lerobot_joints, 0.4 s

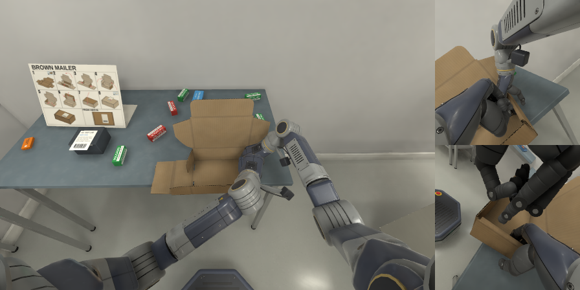R joints 21 43 -38 54 57 -86 -84, 536 -144 23, 0 -8 -100, -1 100 -8, 28, tips 15 25 125, 20 68 126, 4 68 126, -13 69 122, -27 71 109. L joints -26 21 -33 88 -29 -64 54, 470 -137 111, 31 -16 -94, -92 18 -33, 0, tips 21 -44 80, 17 -48 124, 6 -44 75, -10 -40 66, -22 -39 59. Torso joints 634. Base. Head 0 50. Camera 111 -1 691, 64 0 -77, 0 -100 0
{"right_j1.pos": 21.5, "right_j2.pos": 42.8, "right_j3.pos": -38.2, "right_j4.pos": 53.8, "right_j5.pos": 57.0, "right_j6.pos": -85.8, "right_j7.pos": -83.6, "right_grip.pos": 29, "right_thumb_x.pos": 14.6, "right_thumb_y.pos": 25.0, "right_thumb_z.pos": 124.7, "right_index_x.pos": 20.5, "right_index_y.pos": 68.4, "right_index_z.pos": 125.6, "right_middle_x.pos": 3.7, "right_middle_y.pos": 67.9, "right_middle_z.pos": 125.6, "right_ring_x.pos": -12.9, "right_ring_y.pos": 69.0, "right_ring_z.pos": 121.9, "right_little_x.pos": -27.4, "right_little_y.pos": 70.7, "right_little_z.pos": 109.4, "left_j1.pos": -25.6, "left_j2.pos": 20.7, "left_j3.pos": -33.5, "left_j4.pos": 88.5, "left_j5.pos": -28.5, "left_j6.pos": -64.4, "left_j7.pos": 54.1, "left_grip.pos": 0, "left_thumb_x.pos": 21.2, "left_thumb_y.pos": -44.3, "left_thumb_z.pos": 80.3, "left_index_x.pos": 17.2, "left_index_y.pos": -47.6, "left_index_z.pos": 124.5, "left_middle_x.pos": 6.3, "left_middle_y.pos": -43.8, "left_middle_z.pos": 74.6, "left_ring_x.pos": -10.0, "left_ring_y.pos": -40.4, "left_ring_z.pos": 66.0, "left_little_x.pos": -21.8, "left_little_y.pos": -39.2, "left_little_z.pos": 59.4, "t1.pos": 633.7, "forward.pos": 0.0, "left.pos": 0.0, "turn_left.pos": 0.0, "pan.pos": 0.1, "tilt.pos": 50.0}

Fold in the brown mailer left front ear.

{"right_j1.pos": 21.4, "right_j2.pos": 42.8, "right_j3.pos": -38.1, "right_j4.pos": 53.7, "right_j5.pos": 57.0, "right_j6.pos": -85.7, "right_j7.pos": -83.6, "right_grip.pos": 29, "right_thumb_x.pos": 14.7, "right_thumb_y.pos": 25.0, "right_thumb_z.pos": 124.8, "right_index_x.pos": 20.5, "right_index_y.pos": 68.4, "right_index_z.pos": 125.6, "right_middle_x.pos": 3.8, "right_middle_y.pos": 68.0, "right_middle_z.pos": 125.6, "right_ring_x.pos": -12.9, "right_ring_y.pos": 68.7, "right_ring_z.pos": 121.9, "right_little_x.pos": -27.6, "right_little_y.pos": 71.2, "right_little_z.pos": 109.4, "left_j1.pos": -20.5, "left_j2.pos": 17.4, "left_j3.pos": -32.8, "left_j4.pos": 96.7, "left_j5.pos": -21.9, "left_j6.pos": -64.9, "left_j7.pos": 41.7, "left_grip.pos": 0, "left_thumb_x.pos": 21.3, "left_thumb_y.pos": -44.4, "left_thumb_z.pos": 80.3, "left_index_x.pos": 17.0, "left_index_y.pos": -47.7, "left_index_z.pos": 124.8, "left_middle_x.pos": 6.2, "left_middle_y.pos": -43.7, "left_middle_z.pos": 74.7, "left_ring_x.pos": -9.9, "left_ring_y.pos": -40.1, "left_ring_z.pos": 66.1, "left_little_x.pos": -21.9, "left_little_y.pos": -38.7, "left_little_z.pos": 59.9, "t1.pos": 633.7, "forward.pos": 0.0, "left.pos": 0.0, "turn_left.pos": 0.0, "pan.pos": 0.0, "tilt.pos": 49.9}
